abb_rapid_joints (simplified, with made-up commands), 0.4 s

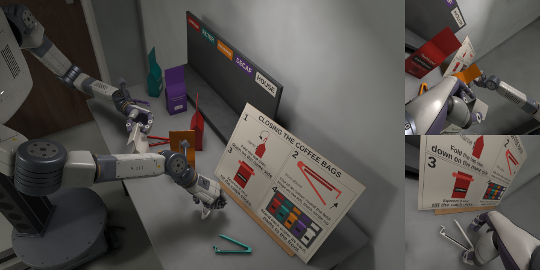R joints 80 24 -110 55 63 -39 59, 749 -209 48, 0 0 -100, 99 -10 0, 52, tips 15 14 124, 24 81 125, 6 80 125, -10 40 66, -22 39 59. L joints 7 24 -31 103 111 -19 8, 501 -8 169, 0 -100 9, -100 0 0, 21, tips 15 -20 125, 15 -69 125, 6 -43 74, -10 -40 66, -21 -39 60. Torso joints 714. Base. Camera 745 -743 891, -2 71 -71, 100 4 1
T_ROB_R: MoveAbsJ [80.5,23.8,-110.4,54.6,62.6,-39.3,58.6], v10, fine, tool0;
T_ROB_R: g_MoveTo 51.9;
T_ROB_R: Set_thumb [15.1,13.6,124.3];
T_ROB_R: Set_index [23.6,80.7,125.0];
T_ROB_R: Set_middle [6.4,80.3,125.2];
T_ROB_R: Set_ring [-9.9,40.3,66.2];
T_ROB_R: Set_little [-21.5,38.9,59.2];
T_ROB_L: MoveAbsJ [7.1,24.4,-31.4,102.6,111.4,-19.3,7.8], v10, fine, tool0;
T_ROB_L: g_MoveTo 21.5;
T_ROB_L: Set_thumb [14.8,-19.9,125.1];
T_ROB_L: Set_index [15.0,-69.2,125.2];
T_ROB_L: Set_middle [6.4,-43.4,74.1];
T_ROB_L: Set_ring [-9.9,-40.2,66.2];
T_ROB_L: Set_little [-21.3,-39.1,59.7];
Set_torso [714.3];
Set_base [0.0,0.0,0.0];

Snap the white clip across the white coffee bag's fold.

T_ROB_R: MoveAbsJ [76.9,21.6,-109.7,49.5,62.5,-36.9,57.2], v80, fine, tool0;
T_ROB_R: g_MoveTo 39.3;
T_ROB_R: Set_thumb [15.2,19.4,124.3];
T_ROB_R: Set_index [23.6,72.6,125.2];
T_ROB_R: Set_middle [6.4,72.5,125.2];
T_ROB_R: Set_ring [-10.0,40.3,66.3];
T_ROB_R: Set_little [-21.6,39.7,58.9];
T_ROB_L: MoveAbsJ [5.6,23.7,-30.9,103.0,111.1,-18.6,6.6], v20, fine, tool0;
T_ROB_L: g_MoveTo 17.9;
T_ROB_L: Set_thumb [14.5,-20.2,124.6];
T_ROB_L: Set_index [15.1,-63.3,125.2];
T_ROB_L: Set_middle [6.1,-43.6,73.4];
T_ROB_L: Set_little [-21.3,-38.7,59.7];
Set_base [-0.1,-0.2,0.0];
